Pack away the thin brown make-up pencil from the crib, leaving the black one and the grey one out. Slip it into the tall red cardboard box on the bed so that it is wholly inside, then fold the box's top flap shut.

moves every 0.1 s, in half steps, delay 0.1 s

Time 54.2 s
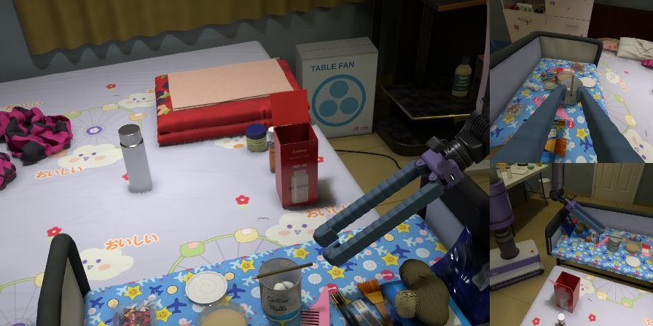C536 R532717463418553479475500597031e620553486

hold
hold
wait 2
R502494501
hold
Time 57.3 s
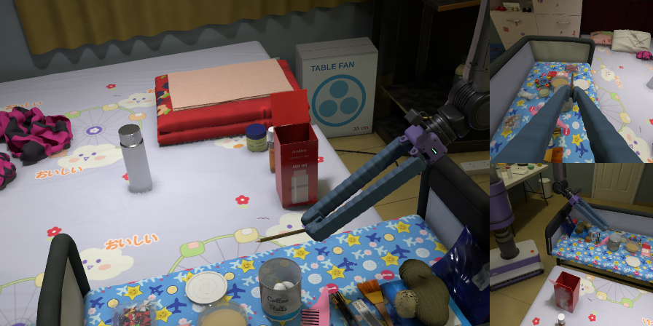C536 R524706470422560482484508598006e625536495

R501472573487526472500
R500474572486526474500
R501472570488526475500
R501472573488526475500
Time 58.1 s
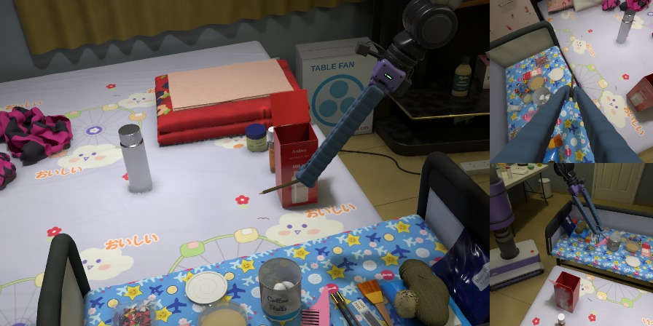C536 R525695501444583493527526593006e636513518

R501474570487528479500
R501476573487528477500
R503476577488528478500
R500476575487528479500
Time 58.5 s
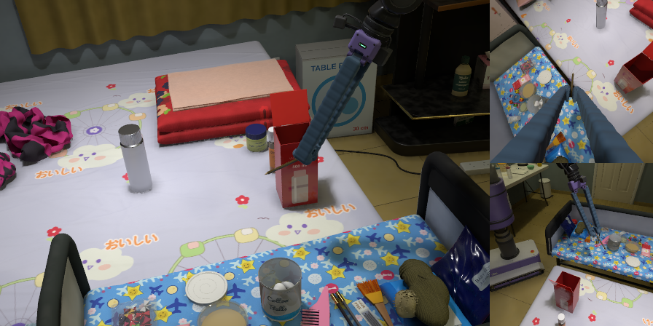C536 R525690515457590494550529582006e637510527

R501474573487528479500
R502474572487528479500
R501474570490528479500
R501474570490528479500
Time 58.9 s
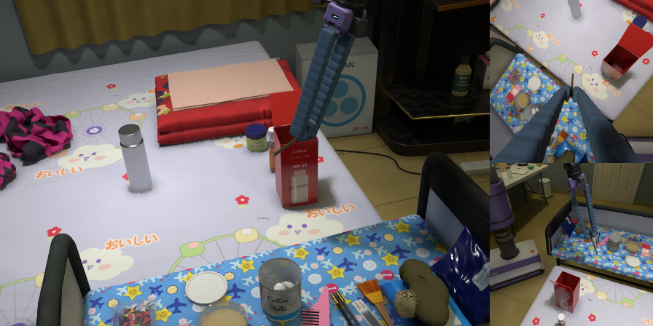C536 R525685531471595492570527566006e636511538

R501474573488528478500
R500474575487528479500
R500474575489528481500
R501474573490528479500
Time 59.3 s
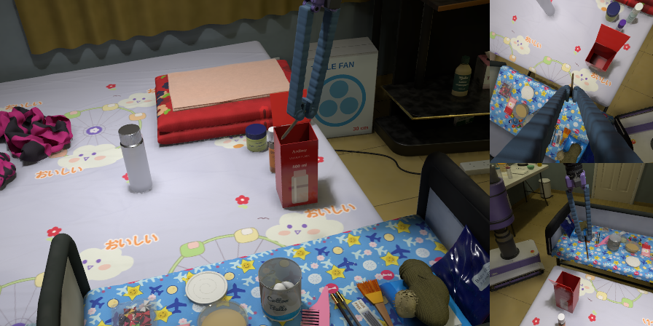C536 R525679546485598489586519548006e632517548

R500474579490528479500
R500480587490526479500
R500492594489524481500
R498510600491522484500
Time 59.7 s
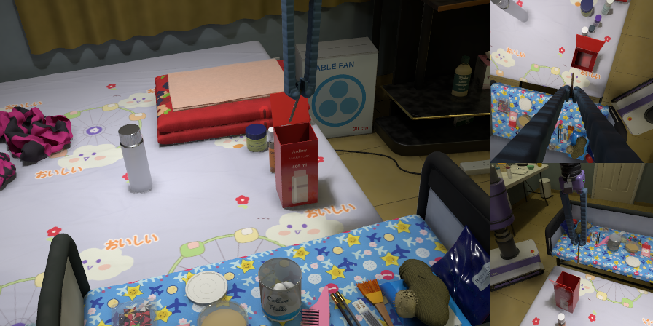C536 R525674563497599483596507528006e625529561

R496536592495516489500
R496552574
R496550553
R496534538502500501500
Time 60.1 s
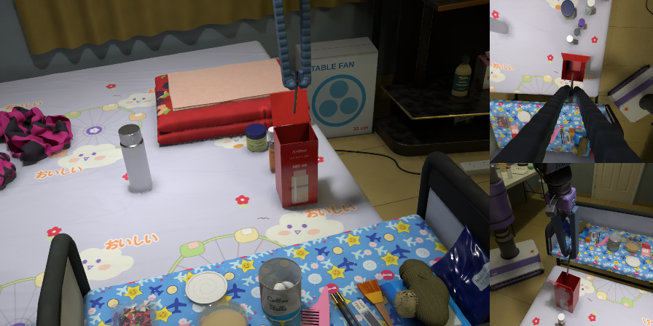C536 R524680582504597478599500517006e619547575

R498516521
hold
hold
hold
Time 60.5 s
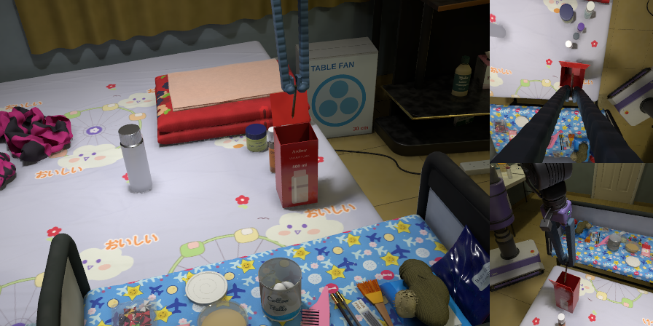C536 R524685587504597478599500517006e618552578

R500498500
hold
R500510500
R501532498
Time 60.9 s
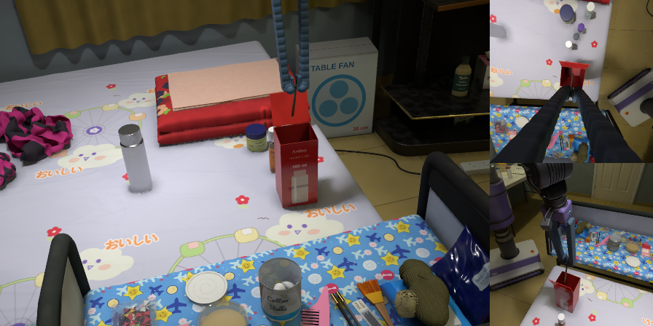C536 R524685587504598478599500517006e618551577

R502552497
R501562496
R498568499
R500572500
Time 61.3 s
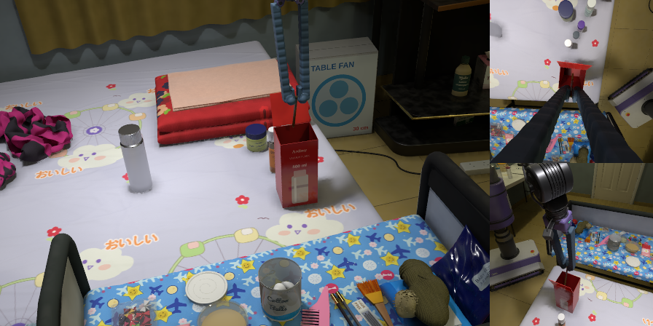C536 R524697586504597478598499517006e615558578

R500576500
R500574500
R500578500
R500578500
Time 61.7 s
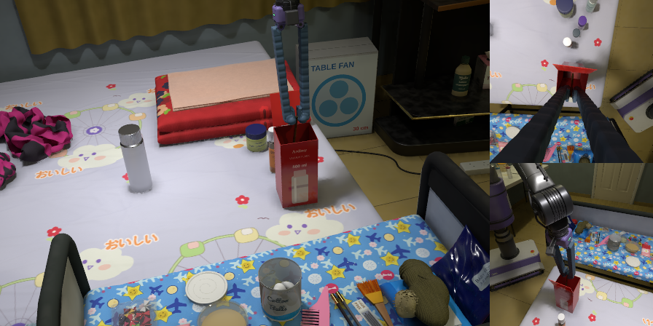C536 R524712586505597478598499517006e613566579

R500576500
R500576500
R500574500
R500576500
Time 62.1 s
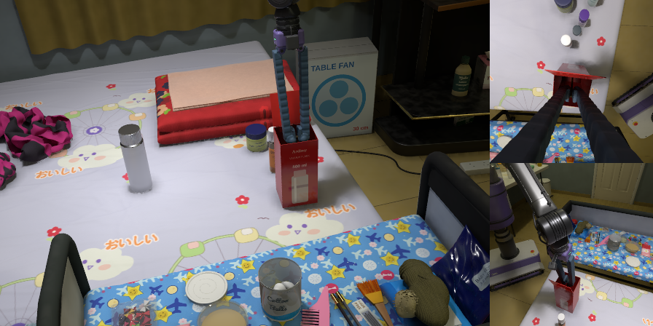C536 R524729586505597478598499517006e611577580

R499572502
R499562502
R500550500
R500540500
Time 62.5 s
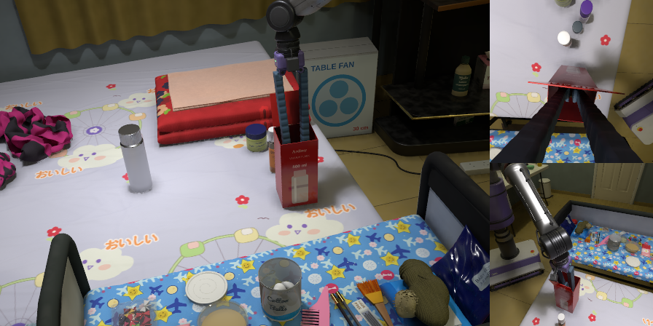C536 R524745586505597478598499517006e609589580

R500528500502500501510
hold
hold
hold
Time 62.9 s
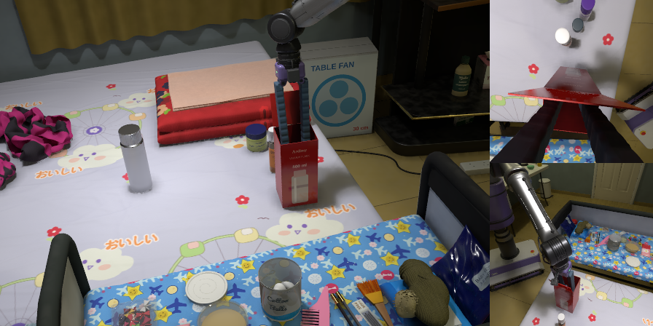C536 R524751586504598479598500517016e608593580

hold
hold
hold
R499472502
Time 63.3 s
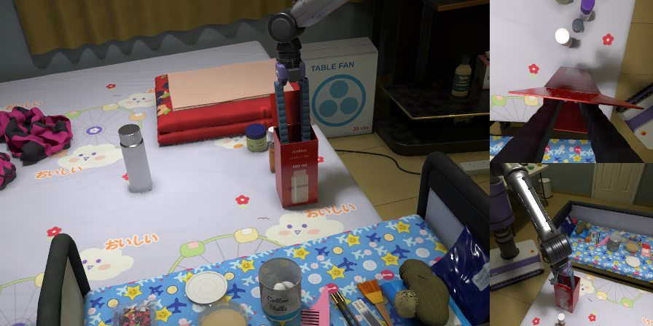C536 R524751586504598479599500517016e608593580

R500442500
R500412500
R502402501
R502394501
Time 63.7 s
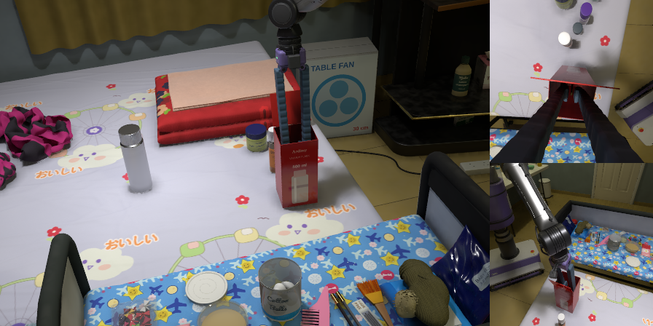C536 R524738586503598479599501517016e609583580

R500392500
R500392500
R500392500
R502394504
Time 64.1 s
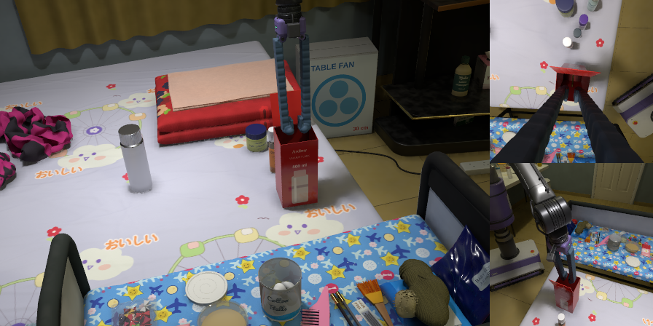C536 R524715586503598479599501517016e613567579

R501398513
R495408540
R489426567501500498500
R486460592501500498500
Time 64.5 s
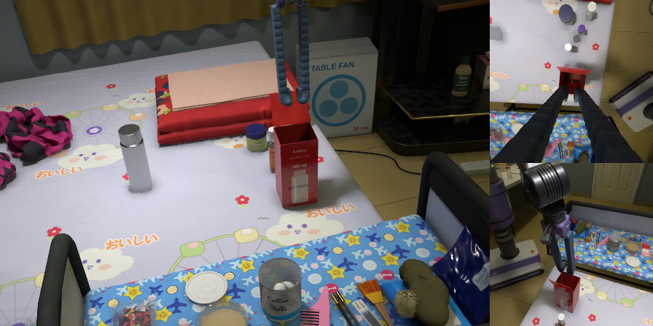C536 R523695592503598480599501517016e616557579

R483484600503500499500
R487502583
R492508558
R493508543503500499500
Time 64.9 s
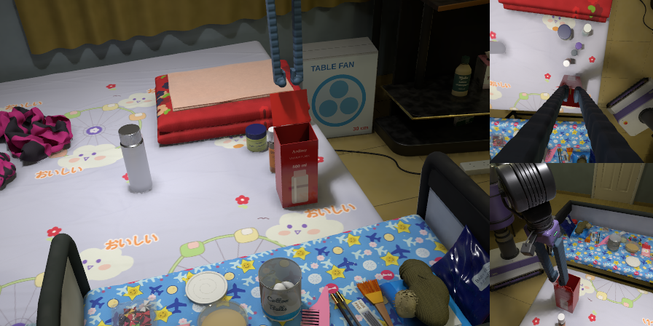C536 R520691610503598481599500517016e615571589

R493510543
R493516539502500501500
R496544524
R501568506
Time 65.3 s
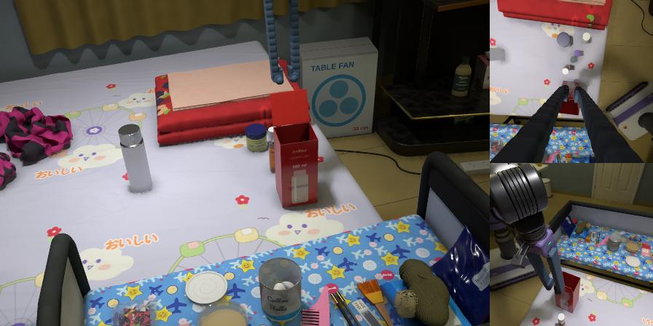C536 R518694619503598482599500517016e614588593

R499568494
R500550493
R498524496502500501500
R498506499
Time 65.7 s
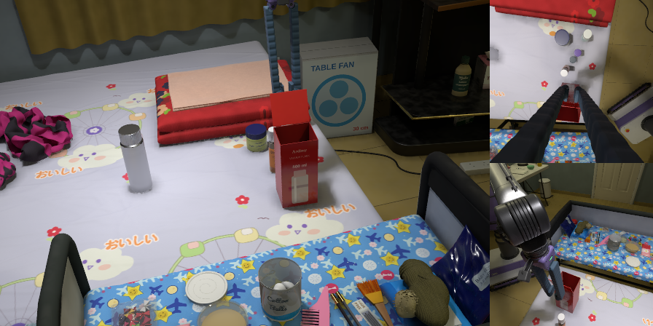C536 R519708617504598482599500517016e613593593

hold
hold
hold
hold
